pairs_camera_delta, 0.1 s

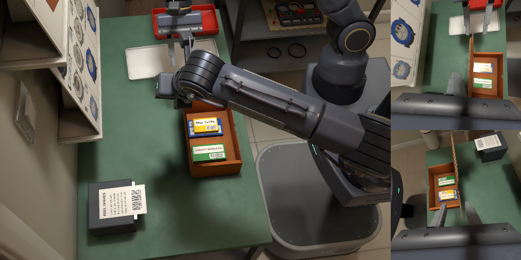R -32 -182 1056, 7 91 41, -100 8 1, 40. L -52 -81 925, -28 7 96, 96 4 28, 0. Base. Camera 1035, 3 -50 -87

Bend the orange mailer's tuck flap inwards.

R: position x=-5 y=+11 z=+4 rotation rx=-2.6 ry=-2.7 rz=-1.3 | L: position x=-5 y=-16 z=+17 rotation rx=+0.1 ry=-0.2 rz=+0.0 | base forward=+0 left=+0 turn_left=+0.0
